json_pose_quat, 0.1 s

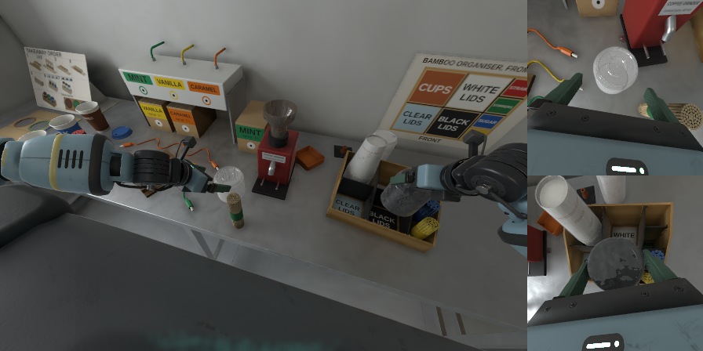R 541 -259 202, 57 7 -82, 13 -99 0, 91. L 455 290 126, 60 -25 -76, -39 -92 0, 110. Base. Head 17 49. Camera 121 23 594, 63 19 -75, 29 -96 0
{"right": {"position": [0.541, -0.259, 0.202], "rotation": [0.019, -0.951, -0.062, -0.301], "gripper": 0.091}, "left": {"position": [0.455, 0.290, 0.126], "rotation": [0.068, 0.919, -0.185, 0.343], "gripper": 0.110}, "base": [0.000, 0.000, 0.000], "head": [0.299, 0.850]}

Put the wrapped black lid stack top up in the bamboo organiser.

{"right": {"position": [0.541, -0.260, 0.188], "gripper": 0.088}, "head": [0.297, 0.849]}
